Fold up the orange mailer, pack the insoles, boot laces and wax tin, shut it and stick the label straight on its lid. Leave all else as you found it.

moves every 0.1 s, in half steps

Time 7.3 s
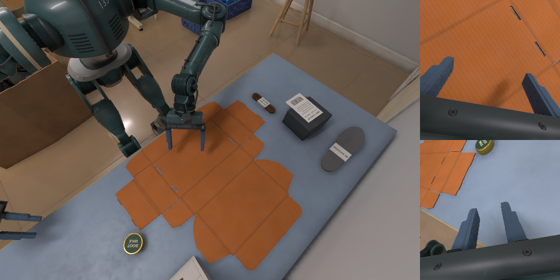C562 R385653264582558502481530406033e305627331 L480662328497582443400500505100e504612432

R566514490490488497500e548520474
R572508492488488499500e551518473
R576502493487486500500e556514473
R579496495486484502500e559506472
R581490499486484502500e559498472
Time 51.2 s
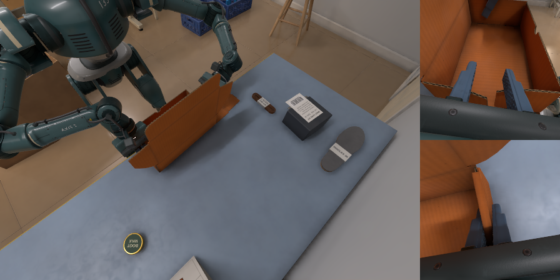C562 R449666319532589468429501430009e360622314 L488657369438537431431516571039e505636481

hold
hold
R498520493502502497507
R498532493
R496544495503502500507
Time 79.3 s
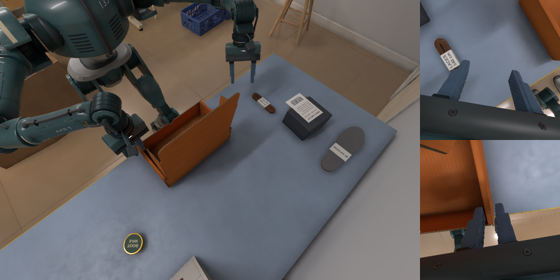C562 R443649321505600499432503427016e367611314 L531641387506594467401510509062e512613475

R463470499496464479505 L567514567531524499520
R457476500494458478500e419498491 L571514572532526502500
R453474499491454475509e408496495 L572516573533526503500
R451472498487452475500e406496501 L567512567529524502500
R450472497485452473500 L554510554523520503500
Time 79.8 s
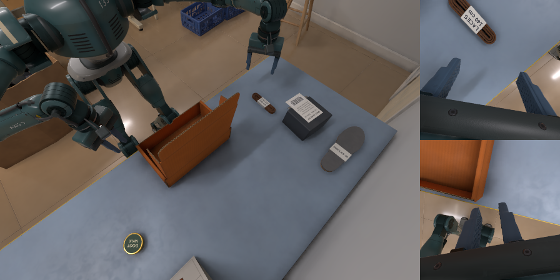C562 R431642321527596497466507406026e345611312 L550644405500600493406503534082e513610471

R450472499484454475500 L531506532514512501500
R457476500484460478500
R474486500490476487500 L502500501
R490496500
hold
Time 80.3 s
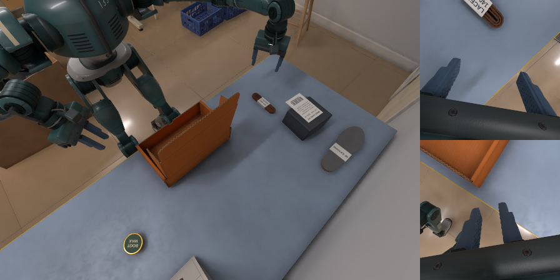C562 R422637321543590497495499400026e328610315 L554645409500600500408500539082e513609470

hold
hold
B503503496
B508508490
B514514483
R503500500 B519519476
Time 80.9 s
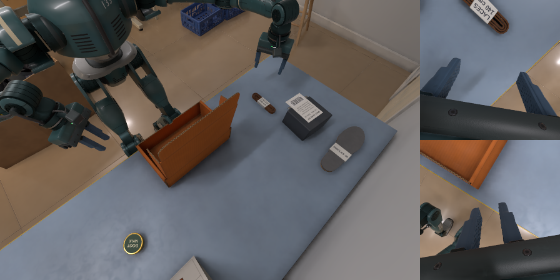C562 R423637320542590496492500400026e329610317 L558645404500600500409500541082e518609466

B524523470
B529527465
B532531461
B535533458
B536534456
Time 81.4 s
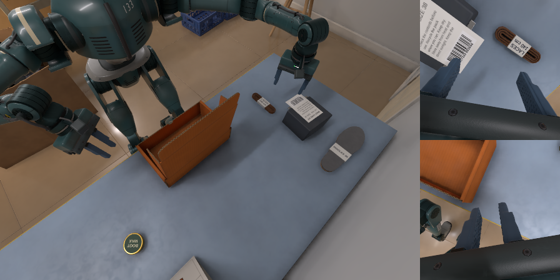C562 R429637314542590490478500402026e335610323 L573645379500600500415500553082e542609446

B537535455
B537535455
B536533456
B533531459
B530529463
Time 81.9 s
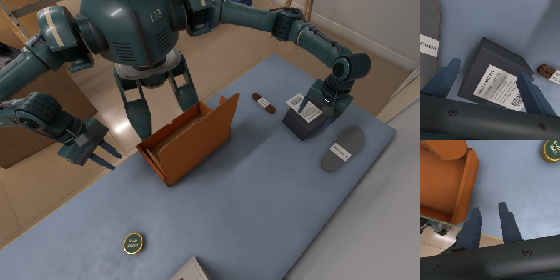C562 R434637305539591484463500407026e343610330 L588645346500600500425500566082e568609416

B526525467
B522521473
B516516479
B511511486
hold
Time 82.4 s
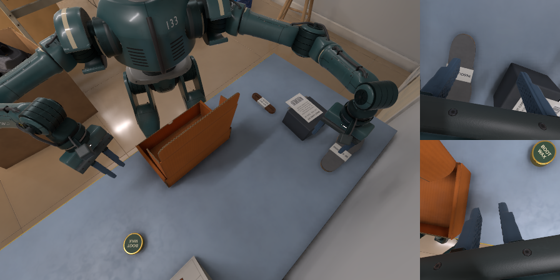C562 R437637300538591480454500411026e348610333 L593646326500600500432500573082e580609398

hold
R499500502500498500500
hold
hold
hold
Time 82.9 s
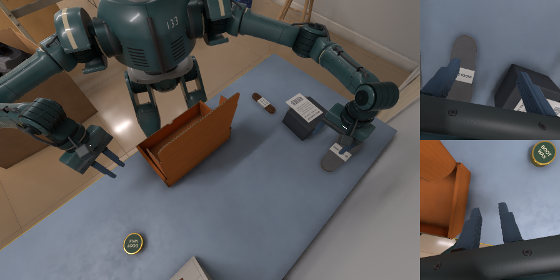C562 R437637300538591481455500411026e348610333 L593645326500600500432500573082e580609398

L529504502
L560508504500502500500
L584518506
L591526507500504500500
L581532507
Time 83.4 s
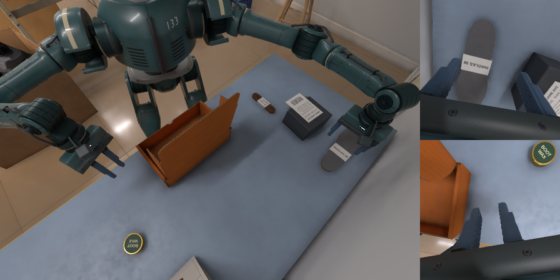C562 R437637300538591481455500411026e348610333 L609649327499600500433500574082e579608394

L559534505501502498500
L532522502
hold
hold
L500500500
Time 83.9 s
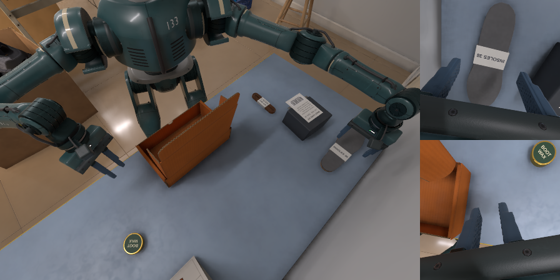C562 R437637300538591481455500411026e348610333 L617653327500600500434500575082e576608390

hold
hold
L499500502
hold
hold
hold
